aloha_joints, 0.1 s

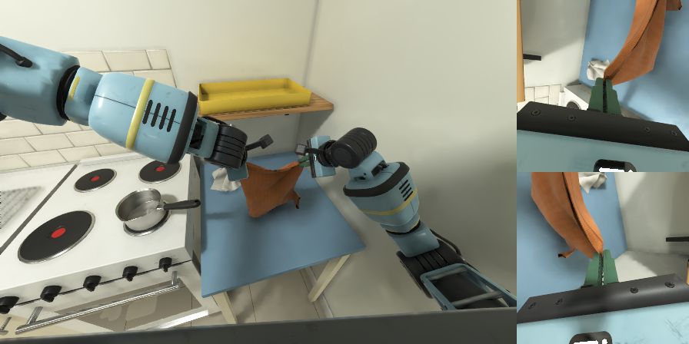R joints 51 26 -27 112 35 -89 -62, 557 -175 1100, 68 26 -69, 69 10 72, 4. L joints 132 12 -126 107 65 -55 25, 528 30 1124, 70 -6 -71, -71 -15 -68, 3. Torso joints 514. Base. Head -3 40. Camera 101 -4 1449, 76 -4 -64, -5 -100 0
[2.304, 0.205, -2.196, 1.865, 1.128, -0.953, 0.430, 0.03, 0.893, 0.458, -0.472, 1.947, 0.609, -1.548, -1.083, 0.04, 0.514, 0.000, 0.000, 0.000, -0.048, 0.700]

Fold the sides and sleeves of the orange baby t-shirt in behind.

[2.346, 0.208, -2.191, 1.890, 1.084, -0.986, 0.457, 0.00, 0.932, 0.452, -0.449, 1.944, 0.620, -1.519, -1.120, 0.06, 0.514, 0.000, 0.000, 0.000, -0.047, 0.700]
